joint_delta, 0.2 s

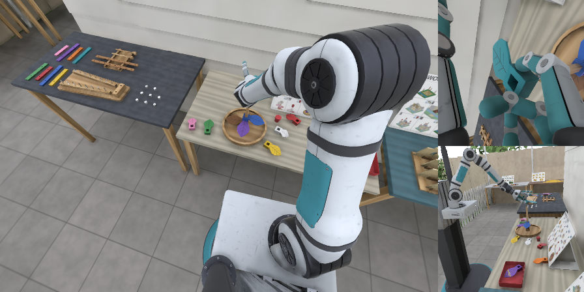R joints -28 24 119 -116 29 -5, 667 197 1052, 82 -6 -57, -41 63 -66, 85, tips 0 -107 139, 23 -8 147, -12 -17 93, -15 20 147, -97 -32 140. Torso joints 721. Camera 5 203 1649, 47 11 -88, 23 -97 0

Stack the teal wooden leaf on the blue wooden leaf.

R496518504464526551485t500500500i487508493m500500500r511491494l500500500
